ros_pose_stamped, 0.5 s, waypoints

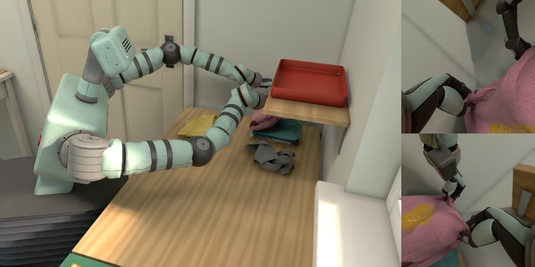R 801 83 134, 48 15 -86, 82 27 50, 0, tips 18 36 103, 19 50 106, 3 46 104. L 865 196 134, 50 -7 -86, -86 10 -50, 2, tips 8 -33 103, 18 -47 105, 3 -48 106. Base. Camera 280 -977 723, 18 84 -52, 98 -20 2
right_pose: {position: {x: 0.8012, y: 0.0830, z: 0.1336}, orientation: {x: 0.569, y: 0.780, z: 0.209, w: 0.154}}
right_gripper: {position: 0.0000}
right_thumb: {thumb_x: 0.0178, thumb_y: 0.0357, thumb_z: 0.1033}
right_index: {index_x: 0.0192, index_y: 0.0497, index_z: 0.1059}
right_middle: {middle_x: 0.0031, middle_y: 0.0460, middle_z: 0.1042}
left_pose: {position: {x: 0.8651, y: 0.1964, z: 0.1338}, orientation: {x: -0.639, y: 0.723, z: -0.198, w: 0.170}}
left_gripper: {position: 0.0019}
left_thumb: {thumb_x: 0.0083, thumb_y: -0.0332, thumb_z: 0.1032}
left_index: {index_x: 0.0180, index_y: -0.0472, index_z: 0.1050}
left_middle: {middle_x: 0.0034, middle_y: -0.0483, middle_z: 0.1056}
base: {forward: 0.0000, left: 0.0000, turn_left: 0.000}

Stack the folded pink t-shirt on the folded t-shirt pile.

right_pose: {position: {x: 0.8079, y: 0.0795, z: 0.1287}, orientation: {x: 0.568, y: 0.779, z: 0.214, w: 0.158}}
right_thumb: {thumb_x: 0.0158, thumb_y: 0.0524, thumb_z: 0.0959}
right_index: {index_x: 0.0168, index_y: 0.0334, index_z: 0.0989}
right_middle: {middle_x: 0.0037, middle_y: 0.0413, middle_z: 0.1023}
left_pose: {position: {x: 0.8715, y: 0.1926, z: 0.1288}, orientation: {x: -0.637, y: 0.723, z: -0.202, w: 0.178}}
left_gripper: {position: 0.0004}
left_thumb: {thumb_x: 0.0148, thumb_y: -0.0514, thumb_z: 0.0958}
left_index: {index_x: 0.0167, index_y: -0.0337, index_z: 0.0989}
left_middle: {middle_x: 0.0038, middle_y: -0.0408, middle_z: 0.1021}
